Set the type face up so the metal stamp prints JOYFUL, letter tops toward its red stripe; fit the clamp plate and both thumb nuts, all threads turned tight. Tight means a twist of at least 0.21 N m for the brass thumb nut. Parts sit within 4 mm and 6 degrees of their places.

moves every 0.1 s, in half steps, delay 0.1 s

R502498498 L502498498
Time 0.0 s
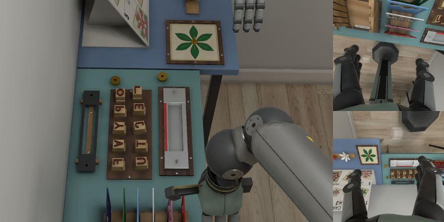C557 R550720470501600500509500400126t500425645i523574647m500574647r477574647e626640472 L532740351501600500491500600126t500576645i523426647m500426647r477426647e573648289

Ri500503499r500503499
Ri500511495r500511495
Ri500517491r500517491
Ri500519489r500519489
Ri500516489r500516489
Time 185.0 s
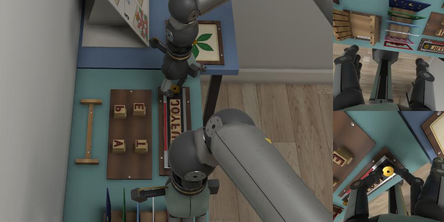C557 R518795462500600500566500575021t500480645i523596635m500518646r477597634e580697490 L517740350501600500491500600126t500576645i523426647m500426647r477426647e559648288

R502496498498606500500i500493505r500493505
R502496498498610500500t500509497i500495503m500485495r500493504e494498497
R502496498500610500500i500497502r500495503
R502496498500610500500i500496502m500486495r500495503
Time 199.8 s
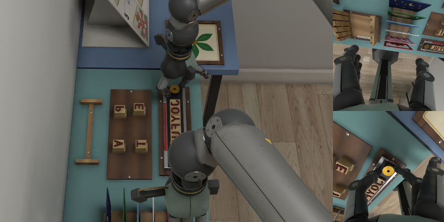C557 R518795462500600500573500569029t500475645i523597635m500522647r477597634e580698491 L517740350501600500491500600126t500576645i523426647m500426647r477426647e559648288

R502496498500522500500t500502500m500496499
R502498498500580500500t500507498i500499501m500488496r500497502
R502498498500606502500t500511496i500494505m500482493r500494505
R502498498498612502500t500510497i500492507m500484494r500494505
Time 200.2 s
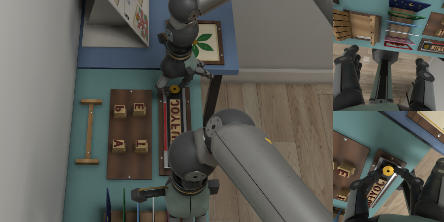C557 R518795462500600500589500545022t500479645i523602630m500518647r477600631e580697490 L517740350501600500491500600126t500576645i523426647m500426647r477426647e559648288

R502498498498610500500i500493506r500494505e498498500
R500496498498610500500t500509497i500494505m500486495r500494505
R500496498500610500500i500494504m500487496r500493505
R502498498500606500500t500506498i500497502m500491497r500496503
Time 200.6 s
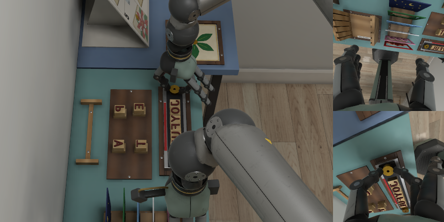C557 R518795462500600500593500464021t500479645i523593637m500518646r477593637e581698491 L517740350501600500491500600126t500576645i523426647m500426647r477426647e559648288

R502498498500578500500t500502500i500502499m500496499r500501499
R502498498500542500500t500499500i500504497m500500499r500504497
R502496498500478500500i500503498m500500499r500504497e494496497
R502498498500420500500t500499500m500501500
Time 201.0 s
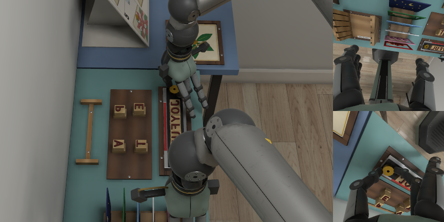C557 R518795462500600500569500427024t500478645i523593638m500519647r477593637e580699491 L517740350501600500491500600126t500576645i523426647m500426647r477426647e559648288

R502498498500396500500t500499500
R502498498502388500500t500497500m500502500e498494500
R502498498502390500500t500497500m500502500
R502496498502390500500i500501499r500501499
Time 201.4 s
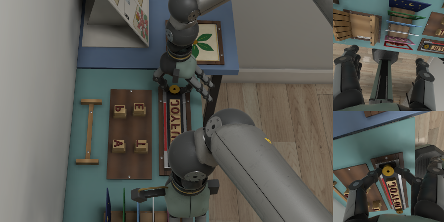C557 R518795462500600500600500497028t500476645i523594636m500521647r477594636e580698491 L517740350501600500491500600126t500576645i523426647m500426647r477426647e559648288

R502498498502392500500t500500499i500504496m500502500r500504497
R502498498500394500500t500502500i500508493m500498500r500508493e498492500
R502498498500420500500t500505500m500496500r500507494
R502496498502460500500
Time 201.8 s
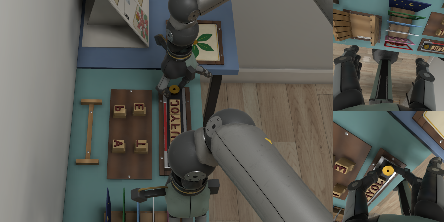C557 R518795462500600500573500568029t500475645i523596635m500521647r477599632e580697490 L517740350501600500491500600126t500576645i523426647m500426647r477426647e559648288

R502498498500522500500t500501500m500498500
R502498498500580502500t500505498i500503497m500491497r500499501
R502498498500606500500t500511496i500499501m500482493r500495504
R502496498498612500500t500513495i500496503m500479491r500494505
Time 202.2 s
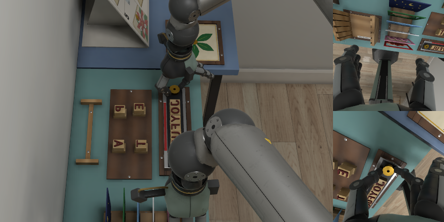C557 R518795462500600500589500545023t500478645i523599633m500518646r477602630e580698491 L517740350501600500491500600126t500576645i523426647m500426647r477426647e558648288

R502496498498608502500i500494504m500481492r500494505e498498498
R502496498500608502500t500513496i500494504r500494505
R500496498500610500500i500493504m500482493r500493505
R502496498498606500500t500509497i500496503m500486495r500496503
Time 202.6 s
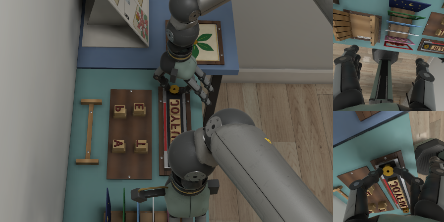C557 R518795462499600500593501464021t500479644i523592637m500517646r477594636e581698491 L517740350501600500491500600126t500576645i523426647m500426647r477426647e558647288

R502496498498578500500t500503499i500501500m500495499r500501499
R502496498500540500500t500499500i500504498m500500499r500504497
R502496498502478500500i500503498m500500499r500504497
R504498499502420500500t500499500i500502498m500500499e496492497
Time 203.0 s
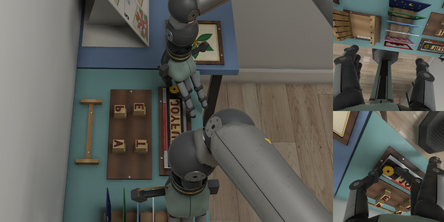C557 R517795462500600500568500427024t500478645i523593637m500519646r477594636e580699491 L517740350501600500491500600126t500576645i523426647m500426647r477426647e558648288

R502498498500394500500t500499500i500500499m500501500
R500496498500390500500t500498499i500500499m500502500
R502498498502388500500t500498499i500499500
R502498498502390500500i500499500
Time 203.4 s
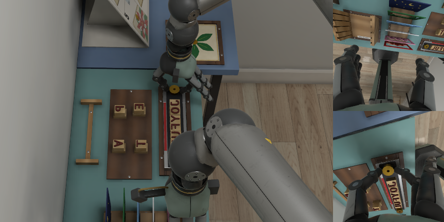C557 R517795462500600500600500497027t500476644i523588640m500521646r477595635e580698491 L517740350501600500491500600126t500576645i523426647m500426647r477426647e559648288

R502498498502392500500t500499500i500509494m500502500r500503497e494494497
R502498498502396500500t500500501i500517487m500500501r500507494
R502496498500422500500t500503501m500497501
R502498498500450500500
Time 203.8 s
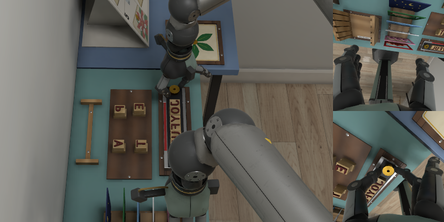C557 R518795462500600500573500568029t500475644i523595636m500522646r477600631e580697490 L517740350501600500491500600126t500576645i523426647m500426647r477426647e558648288

R502498498500476500500t500504500m500497500
Rt500502500m500496499
Rt500506498i500500499m500488496r500498502
Rt500511496i500497503m500481492r500495504
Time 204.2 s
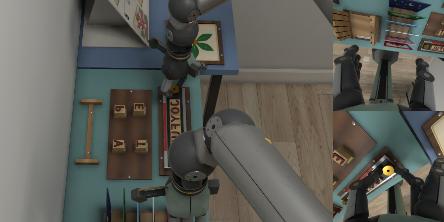C557 R518795462500600500561500579024t500478645i523600631m500519647r477602629e580697490 L517740350501600500491500600126t500576645i523426647m500426647r477426647e558648288

R502496498502508500500i500494505r500494505
R502496498500546502500i500494505m500483494r500494505
R502496498500588502500i500494504m500484494r500494505e500500500
R502496498498608500500i500495503r500493505
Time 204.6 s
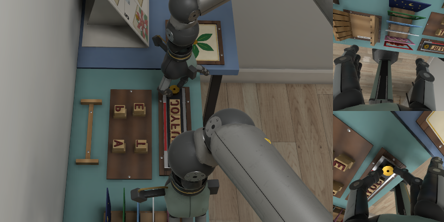C557 R518795462499600500578501562021t500479644i523593637m500517646r477596634e581698491 L517740350501600500491500600126t500576645i523426647m500426647r477426647e558648288

R500496498498608500500t500510497i500496503r500493504
R500496498500610500500i500494504m500485495r500493504
R502496498500610500500r500493504e498498500
R502496498498612500500t500509497i500499501r500493504
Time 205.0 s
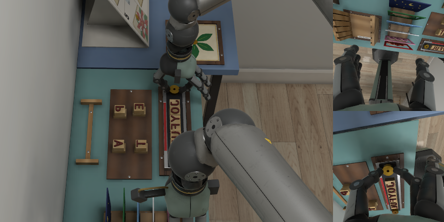C557 R518795462500600500599500485021t500479644i523587641m500517646r477587640e580698491 L517740350501600500491500600126t500576645i523426647m500426647r477426647e558648288

R502496500498606500500t500507498i500501499m500489496r500496502
R502498500500578500500t500502500i500501499m500496499r500501499
R502498500502542500500t500499500m500501500r500505497
R504498499502478500500
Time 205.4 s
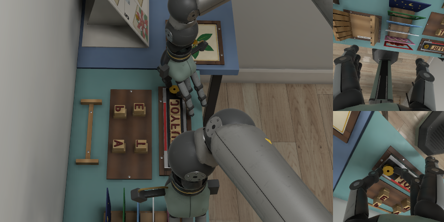C557 R517795462500600500568500427023t500478645i523586641m500518647r477584642e580699491 L517740350501600500491500600126t500576645i523426647m500426647r477426647e559648288

R502498498502420500500t500499500e494494497
R502498498500392500500t500499500m500501500
R502498498500392500500t500497500m500502500
R502498498502392500500m500502499e498494500
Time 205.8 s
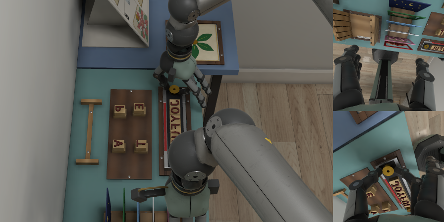C557 R518795462500600500597500476026t500476645i523587641m500520647r477587640e580698490 L517740350501600500491500600126t500576645i523426647m500426647r477426647e559648288

R502498498502390500500m500502499
R502498498502388500500t500500499i500502499m500503500r500502499
R502498498502396500500t500502500i500516488m500499500r500515489
R502498498502420500500t500505500m500496500
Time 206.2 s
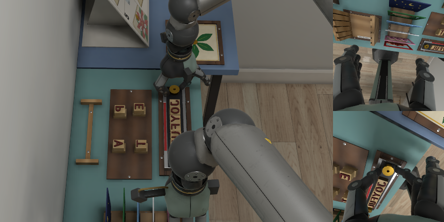C557 R518795462500600500583500555030t500475645i523588640m500522646r477589639e580698490 L517740350501600500491500600126t500576645i523426647m500426647r477426647e558648288

R502498498500458500500r500511492
R502496498500524500500t500502500m500500501e494496497
R502496498500580500500t500503499i500500499m500495499r500500501
R502498498498604500500t500507498i500496503m500489496r500494505
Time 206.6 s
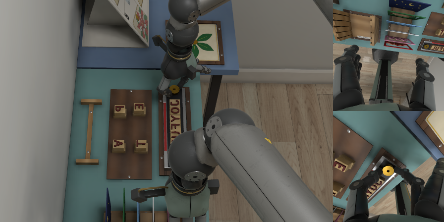C557 R517795462500600500579500562025t500478645i523602630m500520647r477603629e580697490 L517740350501600500491500600126t500576645i523426647m500426647r477426647e558648288

R502498498498610502500t500510497i500494505m500483494e500502500
R502498498500610502500i500494505m500485494r500492506
R502498498500608500500t500511496i500494505m500485494r500495504
R502498498498610500500i500493505r500497502
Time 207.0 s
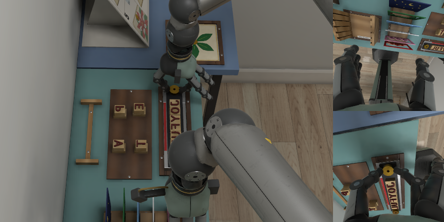C557 R518795462499600500599501484022t500479645i523596635m500518646r477591638e580698491 L517740350501600500491500600126t500576645i523426647m500426647r477426647e558648288

R502498498498604500500t500508497i500496503m500489496e498498500
R502496498500578500500t500503499i500501499m500496499r500501499
R502496498500542500500t500499500i500504497m500501500r500501500
R502498498500476500500r500499501
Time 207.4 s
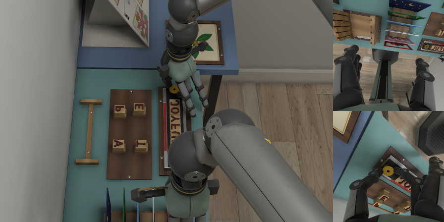C557 R517795462500600500568500427023t500478645i523593637m500519646r477590639e580698490 L517740350501600500491500600126t500576645i523426647m500426647r477426647e559648288

R504498499500420500500t500499500r500499501
R502498498502396500500t500499500m500501500r500501500
R502498498502392500500t500497500m500502500e494494497
R502496498502388500500
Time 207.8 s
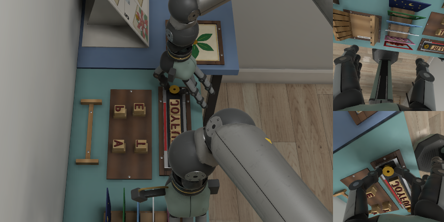C557 R518795462500600500597500475026t500477645i523595635m500520646r477590639e580699491 L517740350501600500491500600126t500576645i523426647m500426647r477426647e559648288

R502496498502388500500t500498500
R502498498502390500500i500503498m500501500r500505496
R502498498500396500500t500501500i500507494m500499500r500513490e496492497
R502498498500422500500t500505500m500496500
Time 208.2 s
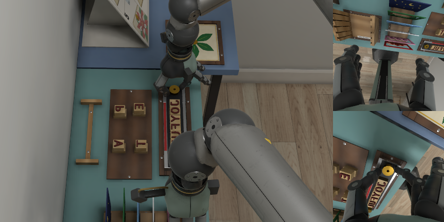C557 R518795462500600500583500555030t500474645i523597634m500522646r477591639e580698491 L517740350501600500491500600126t500576645i523426647m500426647r477426647e558647288

R500496498502458500500
R502498498500522500500t500505500
R502498498500580500500t500502499m500496499
R502498498500606500500t500505498i500497503m500489496r500499501
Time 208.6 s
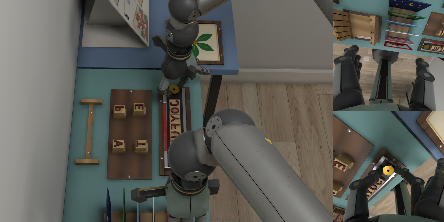C557 R518795462500600500578500562024t500478645i523602629m500520647r477601631e580697490 L517740350501600500491500600126t500576645i523426647m500426647r477426647e559648288

R502498498500610502500t500509497i500494505m500484494r500495504
R502498498498610502500i500494505r500493506e498498498
R502496498498610500500t500510497i500494505m500485495r500493506
R500496500498610500500i500494505r500494505
